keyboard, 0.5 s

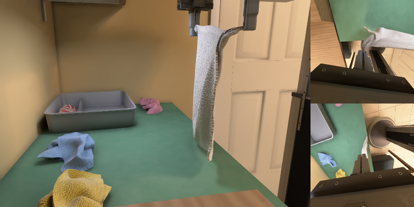R 132 -54 806, 0 100 0, 98 0 18, 2. L 191 -48 481, 0 100 0, 11 0 99, 3. Base. Camera 301, 0 24 97, 100 0 0

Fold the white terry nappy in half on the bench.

R> d6 f3 w2 x2 L> d6 f8 w2 q19 x3
